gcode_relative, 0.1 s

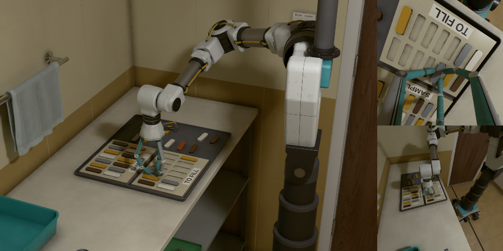R 517 -122 27, 0 0 -100, 14 99 0, 24, tips 0 -22 199, 14 8 198, -13 8 198. Base. Camera -88 1541 1188, 24 -84 -48, -96 -27 -1

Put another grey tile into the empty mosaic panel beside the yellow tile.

G91 G1 X0.0 Y0.0 Z0.0 A0.0 B0.0 C0.0 S26.0
M100 (index) 1.1 1.1 0.1
